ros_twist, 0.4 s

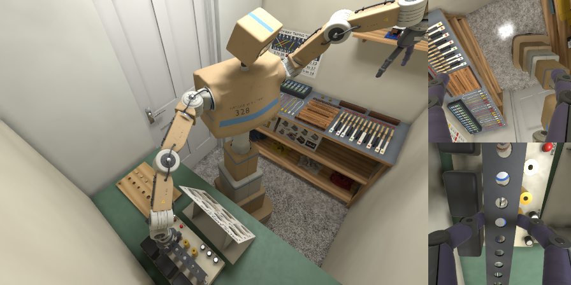R 374 -611 223, 0 1 -100, -34 94 1, 33, tips 0 -24 145, 0 26 146. L 388 435 770, 0 0 -100, 0 -100 0, 126, tips 0 75 146, 0 -74 147. Base. Camera 742 -508 1227, -61 26 -74, 47 88 -7

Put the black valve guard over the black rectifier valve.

right_twist: {linear: {x: -0.001, y: 0.000, z: -0.024}, angular: {x: 0.00, y: 0.00, z: 0.00}}
right_gripper: {position: 0.018}
right_thumb: {thumb_x: 0.000, thumb_y: 0.000, thumb_z: 0.000}
right_index: {index_x: 0.000, index_y: 0.000, index_z: 0.000}
left_twist: {linear: {x: 0.001, y: 0.000, z: 0.000}, angular: {x: 0.00, y: 0.00, z: 0.00}}
left_gripper: {position: 0.126}
left_thumb: {thumb_x: 0.000, thumb_y: 0.000, thumb_z: 0.000}
left_index: {index_x: 0.000, index_y: 0.000, index_z: 0.000}
cmd_vel: {linear: {x: 0.000, y: 0.000}, angular: {z: 0.000}}
